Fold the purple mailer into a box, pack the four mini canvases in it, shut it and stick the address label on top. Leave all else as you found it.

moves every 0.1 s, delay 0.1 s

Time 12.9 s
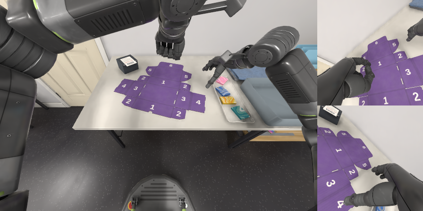C552 R558576349498599510480490597083t564524620i523621617m504622623r487615619l471605602e615569275 L510551334500600500500500400000t533422595i529390621m506459564r490462559l478462554e432520299 E500541

Rt486563463i503516485l491516485
Rt480533480i501505494m501508493r499509492l494508492
Rt488510495i501502498m501499501l497503497
Rt493498506i501493507m500475517r501487510l499499500
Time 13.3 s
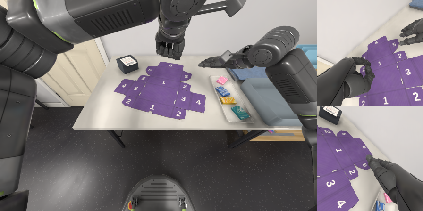C552 R558576349498599510480490597030t562600576i526639602m504652604r483642601l462618591e615569275 L510551334500600500500500400000t533422595i529390621m506459564r490462559l478462554e432520299 E500541

Rt491489513i502484512m500418516r503444521l502475513
Rt484483515i503479515m501394476r506403494l512433505
Rt478482512i502483511m501420445r506411454l517422471
Rt483489506i501489506m501467449r504452439l511448450
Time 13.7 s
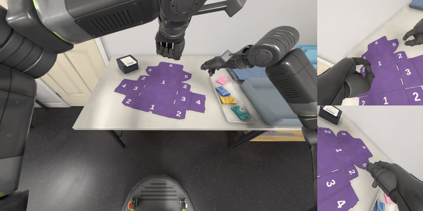C552 R558576349498599510480490597000t547588591i529622615m505553606r488563613l471570605e615569275 L510551334500600500500500400000t533422595i529390621m506459564r490462559l478462554e432520299 E500541

Rt489496501i499490505l507484461
Rt497498500m500500493l503501484
Rt499497500m500501494r500501496l501501495
R499504502i500499500l500500498 L489507508501501500500
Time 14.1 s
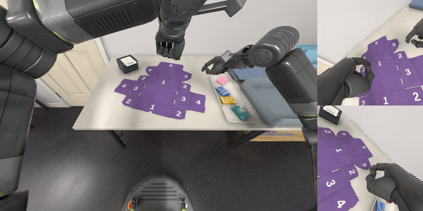C552 R558576349498599510480490597000t532581594i529610621m505540568r490537560l478537557e615569275 L510551334500600500500500400000t533422595i529390621m506459564r490462559l478462554e432520299 E500541

R499512506l500500498 L473519523501503500500
R499519508 L461528533502504499500
R499520509 L458531536502504499500
R499519508 L459530535502504500500
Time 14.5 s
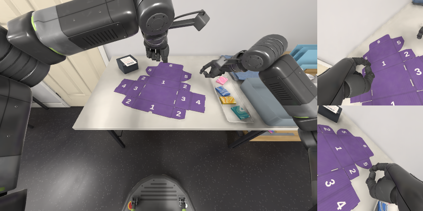C552 R558582352498599510479490597000t532578594i529610621m505540564r490538559l478537554e615571274 L498560345500600502496502400000t533422595i529390621m506459564r490462559l478462554e423526299 E500541

R500519507 L460530535502504500500e470522495
R500519507 L460530534503504500500
R499519507 L460530534503504499500
R498518506 L459531535502504499500
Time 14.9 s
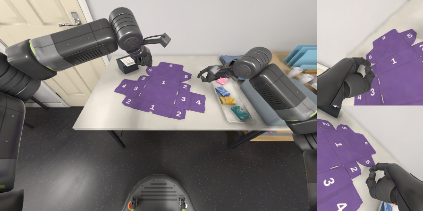C552 R559590356498599510480490597000t532578595i529610621m505540564r490538559l478537554e614575274 L481573360500600505489505401000t533422595i529390621m506459564r490462559l478462554e410536298 E500541

R499518506 L459530536502504499500
R500518505 L460529535503504500500
R500517503 L460529534503504500500e489517495
R500515501 L462531533503504499500e494516498
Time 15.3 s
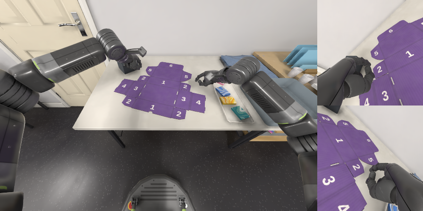C552 R559599358498599510479490597000t532578595i529610621m505540564r490538559l478537554e614579273 L465587376501600507483507402000t533422595i529390621m506459564r490462559l478462554e402547295 E500541

R500515500 L464534531503503499500
R499515500 L475537522502502500500
R500514500 L488539511501501500500
R500511499 L497530502
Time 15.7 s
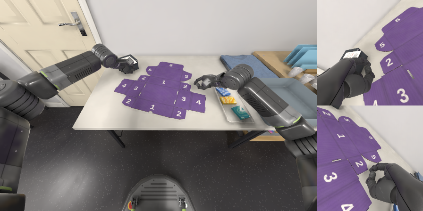C552 R559606358498599510480490597000t532578595i529610621m505540564r490538559l478537554e614581271 L452602387502600509479510403000t533422595i529390621m506459564r490462559l478462554e400554294 E500541

L500513499
L500500499
hold
hold
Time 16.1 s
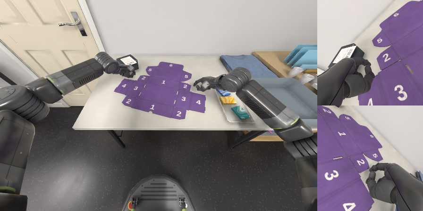C552 R559608359498599510480489597000t532578595i529610621m505540564r490538559l478537554e613582271 L451608388502599510479510403000t533422595i529390621m506459564r490462559l478462554e400558294 E500541

hold
hold
R500499499 L500498498
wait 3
R498513498 L502513496
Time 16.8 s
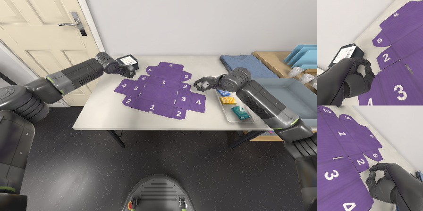C552 R559608359498599510479490597000t532578595i529610621m505540564r490538559l478537554e613582271 L451608388502599510479510403000t533422595i529390621m506459564r490462559l478462554e400558294 E500541

R496527496 L504526494
R496527496 L504527495
R498515498 L502516497e502505500
R499506499 L500507498
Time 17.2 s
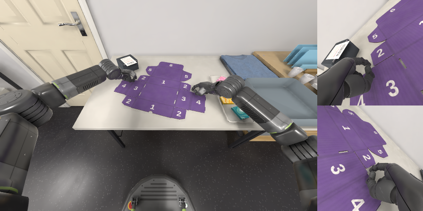C552 R558616358498599510479490597000t532578595i529610621m505540564r490538559l478537554e613586269 L453616386502600510479510403000t533422595i529390621m506459564r490462559l478462554e401562293 E500541

hold
Li500502501
Ri500498501
R499501498 L499501497i500503501
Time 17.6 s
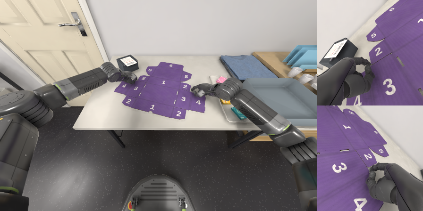C552 R557618358498599511480489597000t532578595i528611621m505540564r490538559l478537554e613587269 L453618387503599511479511403000t533422595i529388621m506459564r490462559l478462554e401563294 E500541

R497500493 L499500488
R496499488i501497501 L498499478i500504502
R496498484 L496499471
R497499481i501495502 L494499466i500505502
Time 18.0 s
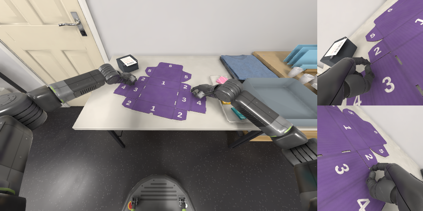C552 R556618355497599511480489597000t532578595i528612621m505540564r490538559l478537554e614587267 L452618380503599511479511403000t533422595i529388621m506459564r490462559l478462554e397562291 E500541

R498499479 L493500462
R498499477 L493500458e475498479
R498500476e509495489 L493500455i501504501e475497477
R497500476i500496501 L493500454e477498476
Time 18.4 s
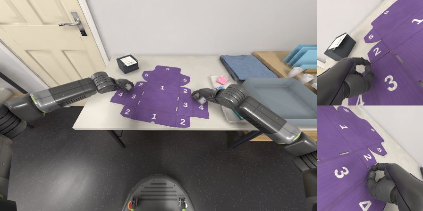C552 R556617346498599511480489597000t532578595i529610621m505540564r490538559l478537554e617586263 L450617365503599511479511403000t533422595i529390621m506459564r490462559l478462554e387562283 E500541

R496500475 L492500454e478498475
R496500475 L493501454e479499475
R496500476 L494501456i499502501e482499476
R496500477 L494500457e484499476
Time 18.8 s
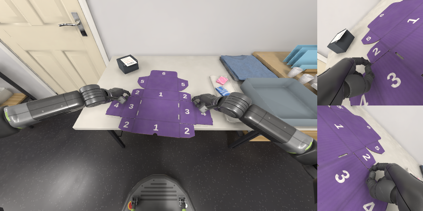C552 R554617336498599511480489597000t532578595i529610621m505540564r490538559l478537554e621585258 L447617346503599511479511403000t533422595i530391621m506459564r490462559l478462554e377562272 E500541

R496500479 L495500460e485497477
R497500481 L496500464
R497500484 L497500471
R498500487i500497502 L497500477
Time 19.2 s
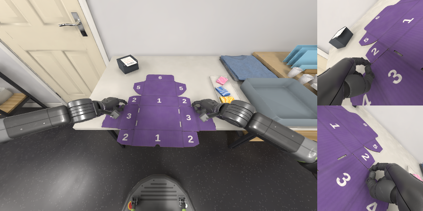C552 R553618328498599511480489597000t532578595i529609621m505540564r490538559l478537554e623584254 L445618330503599511479511403000t533422595i529390621m506459564r490462559l478462554e371561263 E500541

R499500492 L498500487
hold
Ri500498501
R500500500
R500498500 L500498500
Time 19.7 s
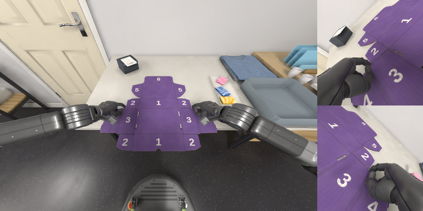C552 R552618325498599511480489597000t532578595i529611622m505540564r490538559l478537554e624584253 L444618325503599510479511403000t533422595i529390621m506459564r490462559l478462554e369561259 E500541

R503488503i500498501 L497488502
R506479505 L495479505
R505481504i499499500 L496482504i499500500
Ri500501499 Li500498499
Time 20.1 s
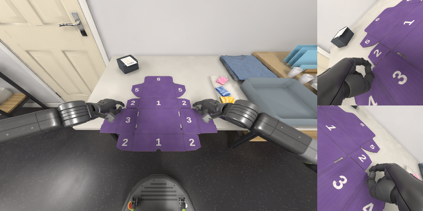C552 R553613326498599510480490597000t532578595i529609622m505540564r490538559l478537554e624582253 L443613326503599510479510403000t533422595i529393622m506459564r490462559l478462554e368559258 E500541

Ri500501499 L500498500
Li501498499
hold
hold
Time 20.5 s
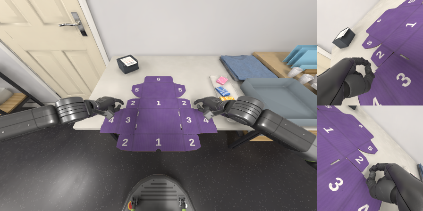C552 R554612327498599510479490597000t532578595i529610621m505540564r490538559l478537554e625581254 L443612327502599510479510403000t533422595i529390621m506459564r490462559l478462554e368559258 E500541

hold
R501500500
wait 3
R500496499 L500496499
R500490499e498497498 L500490499501500500500e501500497
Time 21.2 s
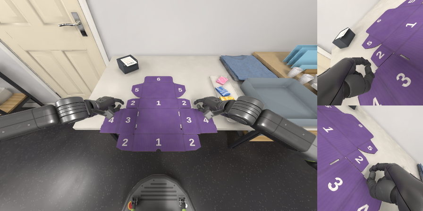C552 R554612327498599510479490597000t532578595i529610621m505540564r490538559l478537554e625581254 L443612327502599510479510403000t533422595i529390621m506459564r490462559l478462554e368559258 E500541

R500483499501500500500e496492496 L500483499e502498494
R500477498e495487495 L500477498e503493493
R500474498e494486496 L500474498e503490494
R500472499e494484497 L500473499e503487495
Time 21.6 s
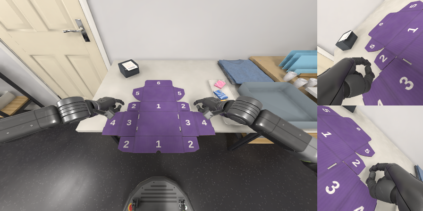C550 R554612330498599511479489597000t532578595i529610621m505540564r490538559l478537554e623584256 L443611330502599511479511403000t533422595i529390621m506459564r490462559l478462554e369563260 E500541

R500477500e495483497 L500477500e503487496
R500479500e496483496 L500479500e503487496
R500480499e496483496 L500480500e503486496
R500480499e496484496 L500480499e503486496
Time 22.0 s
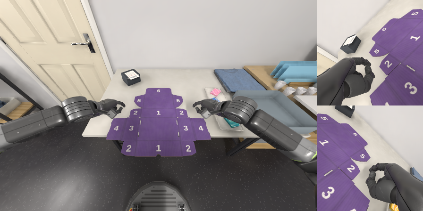C547 R554612336498599511479489597000t532578595i529610621m505540564r490538559l478537554e621588261 L443612336502599511479511403000t533422595i529390621m506459564r490462559l478462554e370569263 E500541

R500479499e496483497 L501479499e503487496
R500480500e496483497 L500480500e503487496
R500480500e496483497 L500480500e503487496
R500481500e496484497 L500481499e503488496
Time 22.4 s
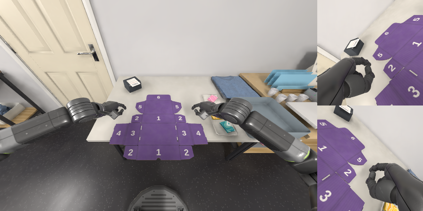C545 R554614341498599511479489597000t532578595i529610621m505540564r490538559l478537554e619591264 L443613341502599511479511403000t533422595i529390621m506459564r490462559l478462554e371573267 E500541

R500481499e495485497 L500481499e504489496
R500483499e495486496 L500483500e504491496
R500489499499500500500e495490496 L500489500e505496496
R500496500e496497498 Le504503497
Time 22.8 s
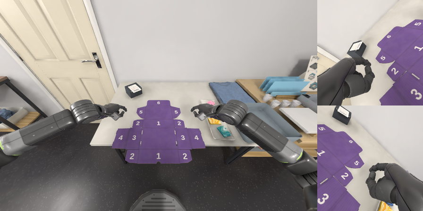C544 R554616344498599511479489597000t532578595i529610621m505540564r490538559l478537554e618594266 L443616344502599511479511403000t533422595i529390621m506459564r490462559l478462554e373578269 E500541

hold
hold
L500497500500500500500
hold
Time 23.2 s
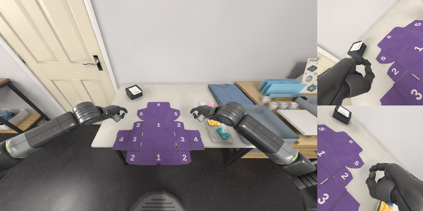C543 R554618345498599510479490597000t532578595i529610621m505540564r490538559l478537554e616596266 L443618345502599511479511403000t533422595i529390621m506459564r490462559l478462554e374581268 E500541

R502501501501498500500 L503501496500502500500
R506512509503492502500 L513512481502507499500
R511523517504485503500 L523523467503512498500
R514527520505482504500 L527527461504514498500
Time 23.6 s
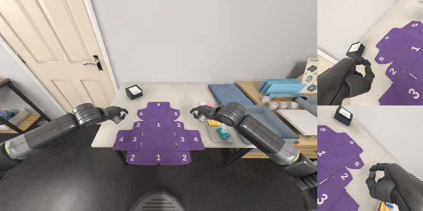C543 R555620347496599512475488596000t532578595i529610621m505540564r490538559l478537554e618595264 L445620342503599511475512404000t533422595i529390621m506459564r490462559l478462554e373582267 E500541

R516528521506482504500 L528528460504515498500
R515528521506483504500 L528528461503515497500
R515528521506482504500 L528529461503515497500
R515528522506482504500 L527529461504515497500
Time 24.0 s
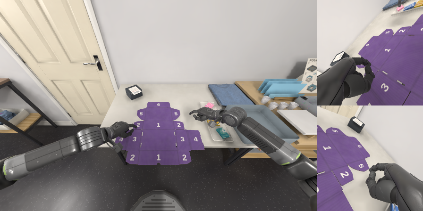C543 R561632356487598516452479585000t532578595i529610621m505540564r490538559l478537554e619595262 L457632326509598515456518412000t533422595i529390621m506459564r490462559l478462554e372587259 E500541

R515527522506483504500 L527528462504515498500
R514528522506482504500 L528528461504515498500
R514528522506482504500 L527527461503514497500
R512525520506484503500 L524525465503513497500
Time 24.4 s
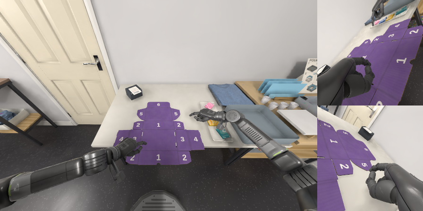C543 R567645366477595519433470568000t532578595i529610621m505540564r490538559l478537554e613600267 L470644309516597518438525426000t533422595i529390621m506459564r490462559l478462554e374594253 E500541

R512523518506485502500 L523524468503512498500e507514492
R508516512504489502500 L516517477502509499500e506510496
R503507505502495501500 L507507490
hold
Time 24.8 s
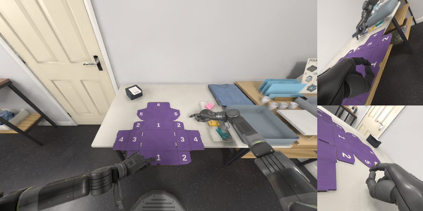C543 R571654373467592520422461550000t532578595i529610621m505540564r490538559l478537554e600603280 L479654296522596519427529438000t533422595i529390621m506459564r490462559l478462554e377601249 E500541

hold
hold
hold
L499499500
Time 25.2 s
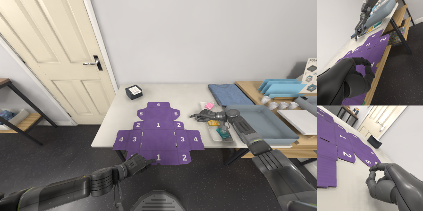C543 R571654374467592521422461549000t532578595i529610621m505540564r490538559l478537554e600603281 L480655296522596519427529439000t533422595i529390621m506459564r490462559l478462554e377601249 E500541

L498499501
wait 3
Lt501499500i500497499m500501501
Lt510494497i499489495m500501521r500502508l500500502
Lt518487493i498477486m499473556r499494539l499501520
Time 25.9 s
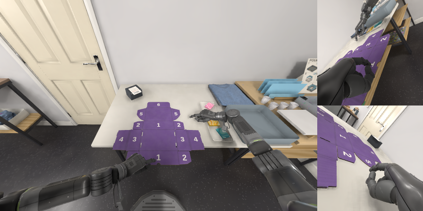C543 R571655373468592521422462549000t532578595i529610621m505540564r490538559l478537554e600603280 L479654296522596519427529439000t533422595i529390621m506460564r490462559l478462554e376601249 E500541

Lt520481486i498474482m499415554r495449561l492478546
Lt513479480i498481485m499392520r490403538l481432540
Lt505485484m500413484r489403503l480417512
Li500495495m500461477r499438478l487440489
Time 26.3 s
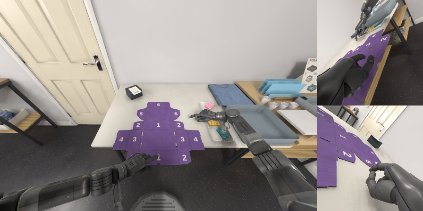C543 R571655373468592521422462549000t532578595i529610621m505540564r490538559l478537554e600603280 L479654296522596519427529439014t556404583i527363604m504387627r484419622l471442601e376601249 E500541

Lt498498499i500496495m500488489r501478484l498474483
Ri498499501 Lt499501502m500496495r502492492l502491491
Ri494513494 L500500499t501500500i500500499
Ri496515492 Lt500500499i500501500
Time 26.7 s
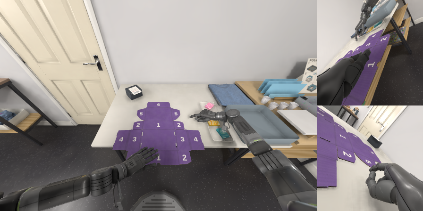C543 R571655373468592521422462549000t532578595i529610622m505540564r490538559l478537554e600603280 L479654296522596519427529439028t555396575i527358600m504347603r482357600l459379587e376601249 E500541

Ri498512493 Li500501500
Ri501510493 Li500496495
Ri501511491
Ri501511491 L500499500
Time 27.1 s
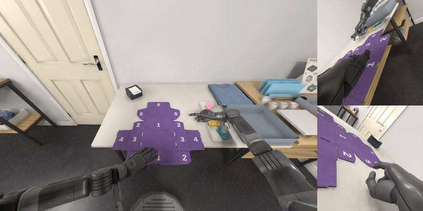C543 R571655373468592521422462549000t532578595i525625614m505540564r490538559l478537554e600603280 L479655296522596519427529439027t555396574i526362603m504347602r482355597l460377585e377601249 E500541

Ri501511490 Li501497496
Ri501510490 Li500501500
hold
Li500497496
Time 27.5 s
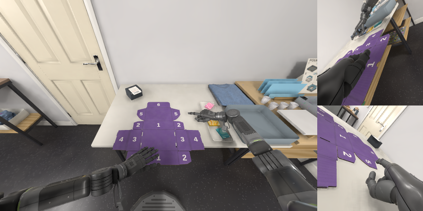C543 R571655373468592521422462549000t532578595i526639601m505540564r490538559l478537554e600603280 L479655296522596519427529439028t555396574i526360601m504347602r482355597l460377585e377601249 E500541

hold
Ri500501499
Li501496495
R494504502 L499513500
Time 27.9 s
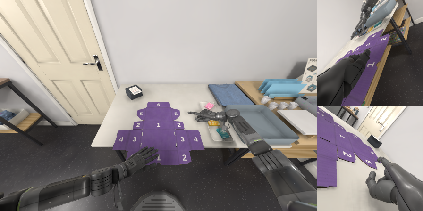C543 R571655373468592521422462549000t532578595i527643597m505540564r490538559l478537554e600603280 L479655296522596519427529439028t555396574i526360601m504347602r482355597l460377585e377601249 E500541

R484510505 L499534499
R483510505 L499539499
R491504503 L499528499i500501500
L500517500i500497496
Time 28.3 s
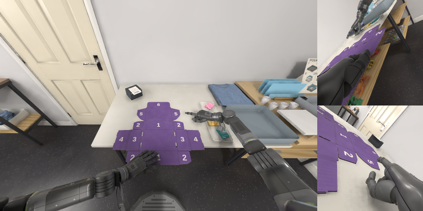C543 R566658375467592520422462549000t532578595i527644597m505540564r490538559l478537554e596604282 L479666296522596519427529439028t555396574i527359601m504347602r482355597l460377585e379605246 E500541

L500514499500500500500
R494500502 L500510500i500496494
R483500506
R475499508 Li501497496r501502502
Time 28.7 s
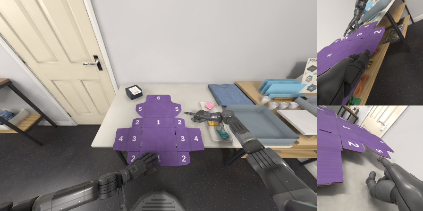C543 R565658376468592521422462549000t532578595i527644597m505540564r490538559l478537554e595604283 L479672296523595519427530439029t555396574i526359600m504346601r482354596l460377585e381608244 E500541

R473498509 Li500501500r501502503
R474499509
R474499509 Li500497496r500503503
R480501507500499500500 L500494500r500503503
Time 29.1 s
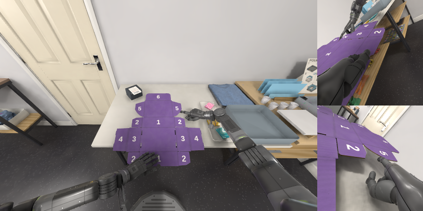C543 R554658379468592521422462549000t532578595i527644597m505540564r490538559l478537554e590605286 L479672296523595519427530439027t555396574i526361603m505346601r483354596l460377585e381608244 E500541

R490503505500497499500 L500483499
R496504503500495499500 L503476505
R497504503500495500500 L507475514r500499499
R498503502500496500500i501500500 L512477528i500501500
